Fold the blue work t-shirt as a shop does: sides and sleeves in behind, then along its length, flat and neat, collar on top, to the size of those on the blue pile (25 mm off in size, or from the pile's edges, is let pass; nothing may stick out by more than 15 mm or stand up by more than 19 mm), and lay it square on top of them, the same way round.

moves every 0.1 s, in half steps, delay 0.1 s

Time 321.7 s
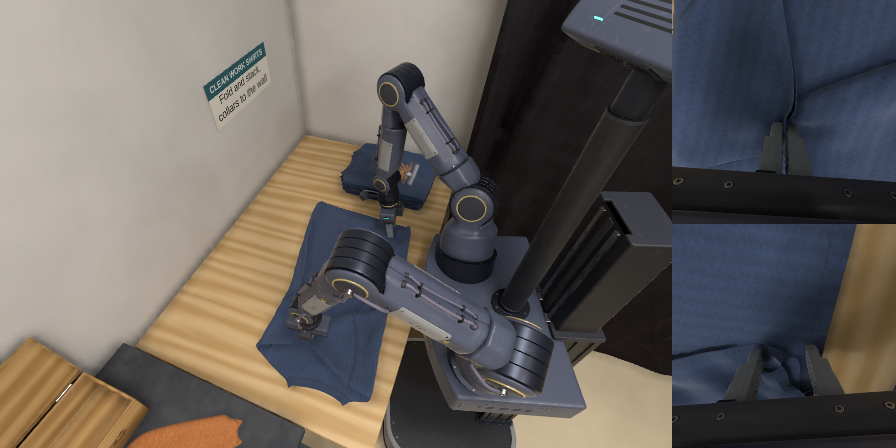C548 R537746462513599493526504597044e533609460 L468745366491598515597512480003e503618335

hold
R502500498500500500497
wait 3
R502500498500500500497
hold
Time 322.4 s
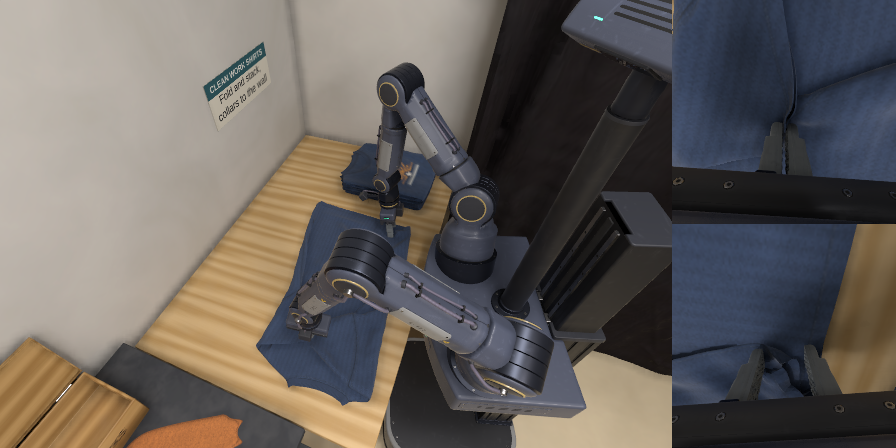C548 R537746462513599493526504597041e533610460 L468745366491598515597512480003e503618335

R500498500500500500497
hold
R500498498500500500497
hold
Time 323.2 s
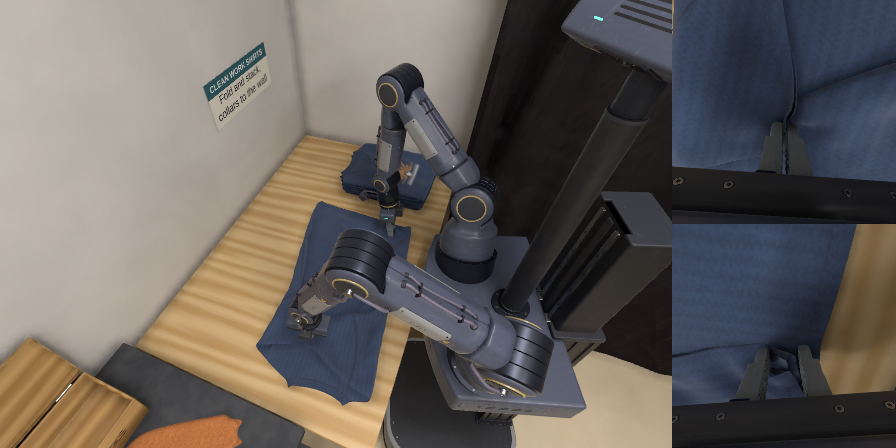C548 R537746462513599493526503597029e533610460 L468745366491598515597512480003e503618335

R502498500500500500497
hold
R502500498500500500497
hold
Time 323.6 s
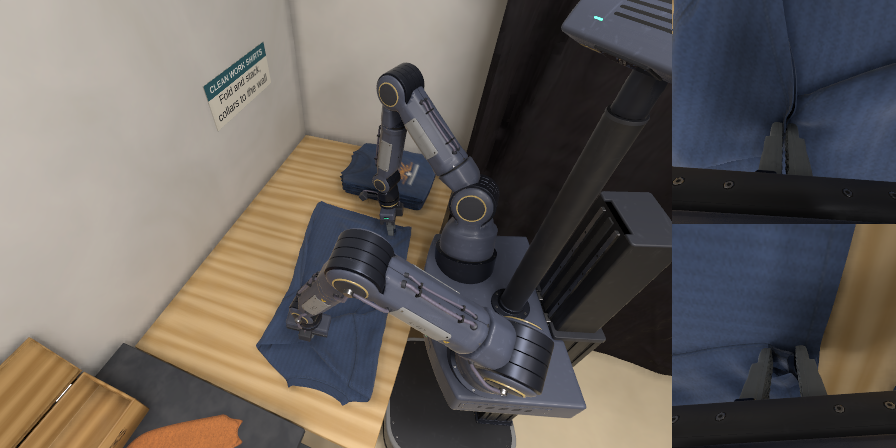C548 R537746462513599493526504597023e533610460 L468745366491598515597512480003e503618335

R500498498500500502497
hold
R502498498500500500497
R502500498
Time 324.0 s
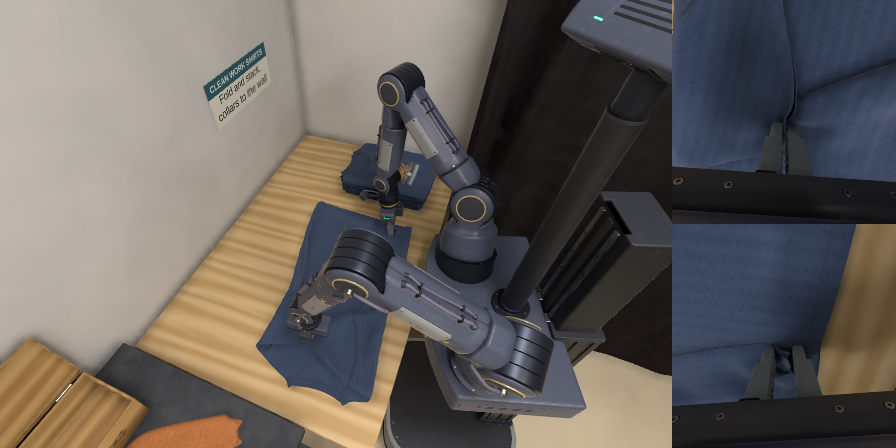C548 R537746462512599493526504597018e534609461 L468745366491598515597512480003e503618335

R502500498500500500497
hold
R502498498502500500497
hold
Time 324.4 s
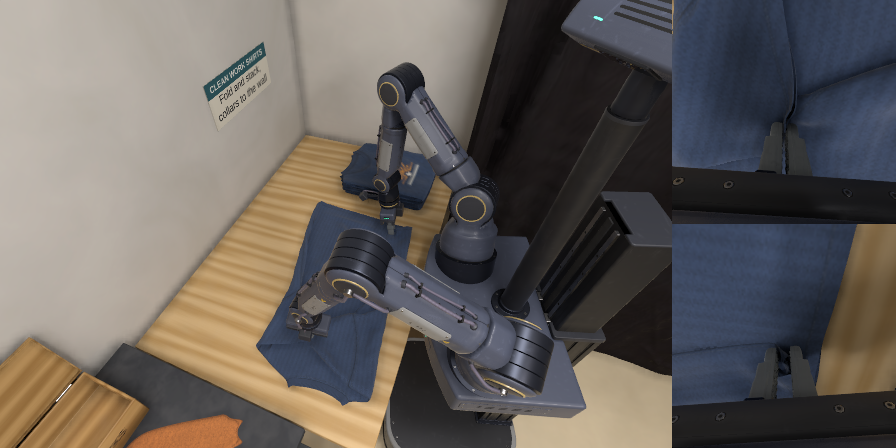C548 R537746462512599492526504597012e534610461 L468745366491598515597512480003e503618335

R500498498500500500497
hold
R502500500
hold
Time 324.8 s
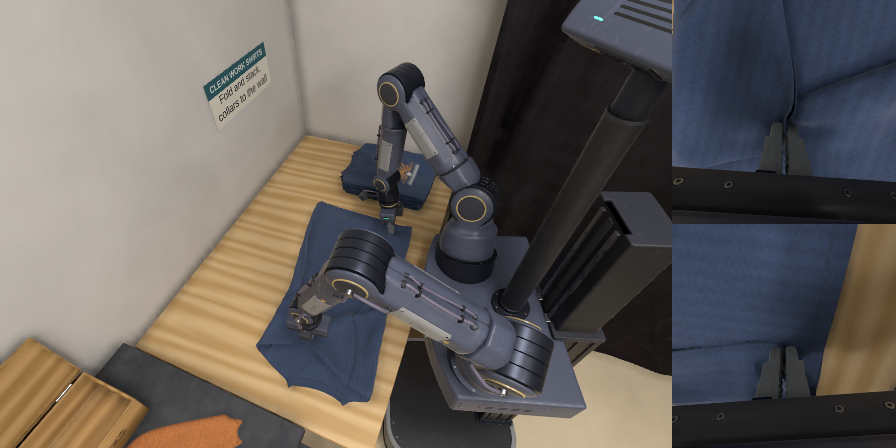C548 R537746462513599493526504597003e534609460 L468745366491598515597512480003e503618335

hold
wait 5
R502494500
R502488500498500502500
R502482502496502504500
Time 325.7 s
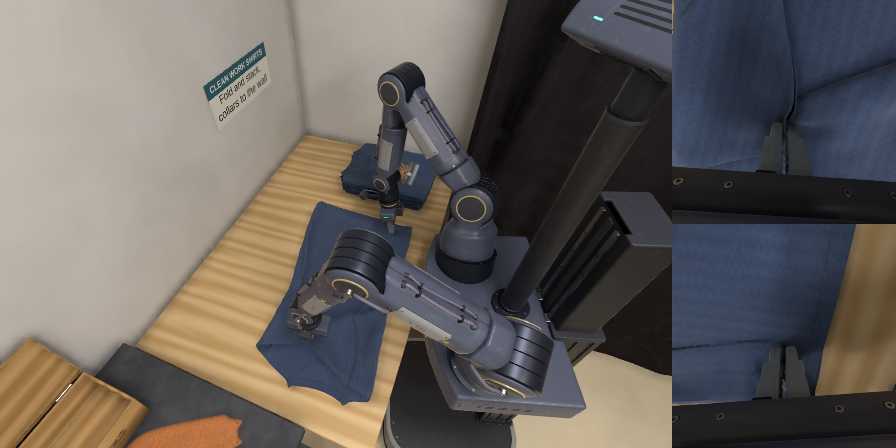C548 R537745462513599493526504597003e534609460 L468745366491598515597512480003e503618335

R502476504496502504500
R504472506494502504500
R503470508494502506500
R503468512491504507500e546480508
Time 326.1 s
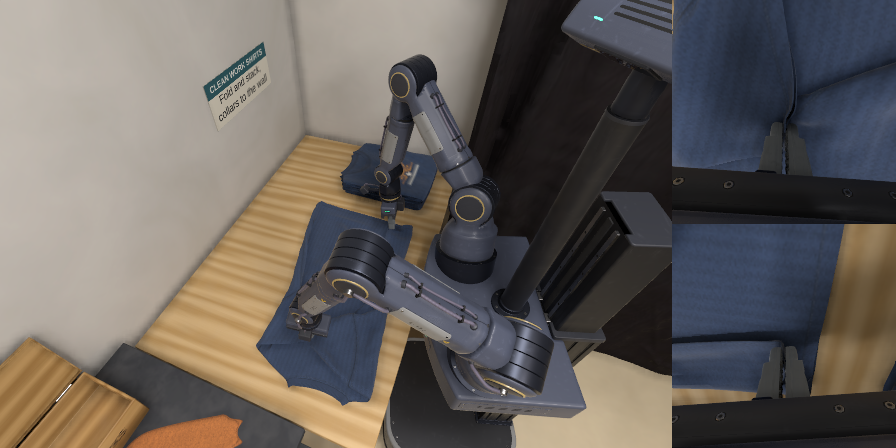C548 R537740463510599488527509596003e540605462 L468745366491598515597512480003e503618335

R503470514491504507500
R503474518489504507500
R504478520489504507500
R506478525487504507500
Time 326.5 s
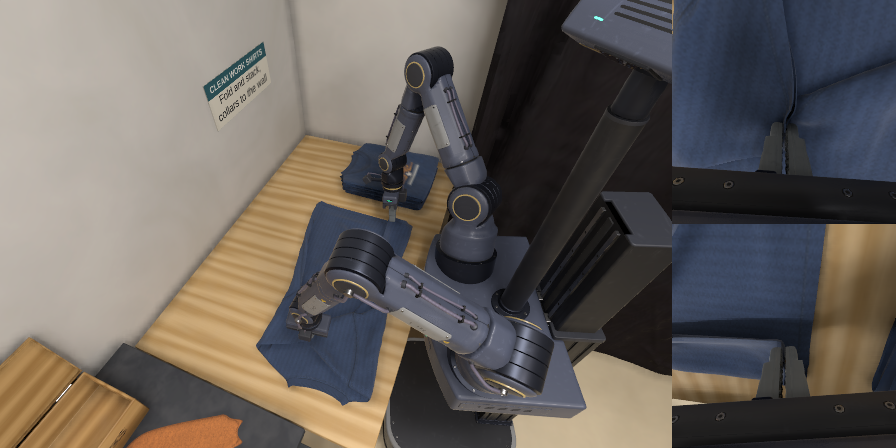C548 R537735467504598481529517594003e550602464 L468745366491598515597512480003e503618334

R506480527489504507500
R506484527489504507500
R506488527491502507500
R506492525493502507500
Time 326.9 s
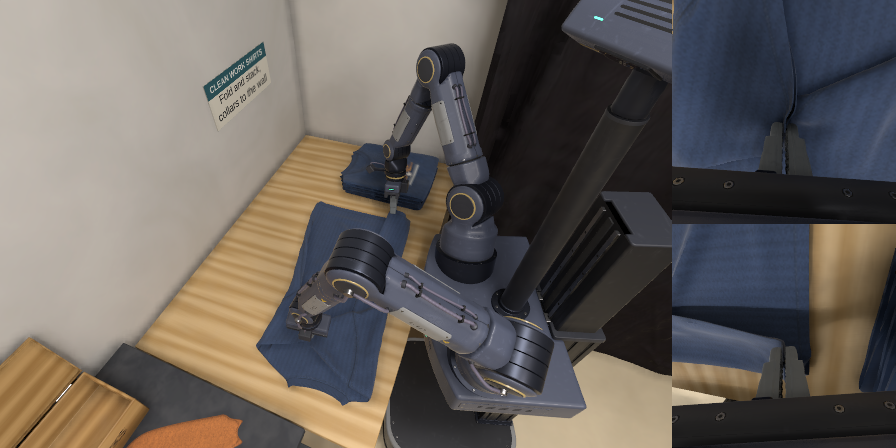C548 R538731473499596473530526592003e557601467 L468745366491598515597512480003e503618335

R504492520494502506500
R505494516494502504500
R503498512
hold
